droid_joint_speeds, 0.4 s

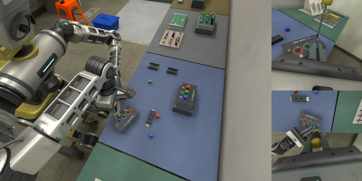R joints 110 30 -91 105 -72 94 70, 393 -81 893, 0 0 -100, 10 -100 0, 24. L joints 46 44 -79 122 -143 19 17, 375 -43 745, 33 -89 -33, -94 -35 0, 6. Torso joints 234. Base. Camera 561 -324 1382, -17 56 -81, 97 23 -4

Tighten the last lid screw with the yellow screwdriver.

[-0.15, -0.24, 0.20, -0.26, -0.13, 0.15, -2.13, 1.00, 0.00, 0.00, 0.00, 0.00, 0.00, 0.00, 0.00, 0.93, -0.001, 0.000, 0.000, 0.000]
